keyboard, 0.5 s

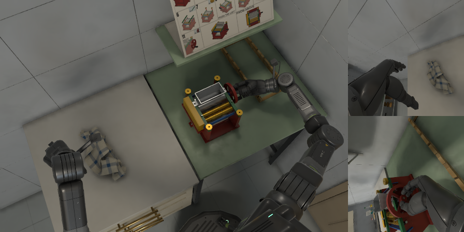R 231 1217 673, -91 -2 -42, -30 71 64, 17, tips 15 30 124, 24 61 126, 6 63 125, -10 43 56, -22 42 51. L -358 941 285, 0 100 0, 74 0 -67, 96, tips 15 12 123, 21 -106 124, 4 -106 125, -13 -107 122, -28 -104 102. Base. Camera 1329, -3 91 42, 100 3 0

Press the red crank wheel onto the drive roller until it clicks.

R> z13 thumb 0 -6 1 index 0 8 0 middle 0 6 1 ring 1 -2 8 little 0 -2 6
